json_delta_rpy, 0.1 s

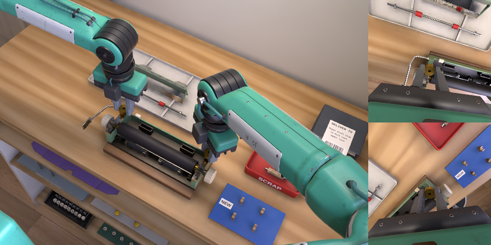R 529 -235 90, 0 1 -100, -58 -82 0, 23. L 527 1 91, 0 0 -100, 11 -99 0, 23. Base. Camera 102 -382 812, 52 27 -81, 51 -86 5

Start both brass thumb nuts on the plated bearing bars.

{"right": {"position": {"x": 0.3, "y": 0.0, "z": -0.1}, "rotation": {"roll": -0.1, "pitch": 0.0, "yaw": -12.0}, "grip": 0.00}, "left": {"position": {"x": -0.1, "y": 0.0, "z": 0.0}, "rotation": {"roll": -0.1, "pitch": -0.3, "yaw": -12.1}, "grip": 0.00}}
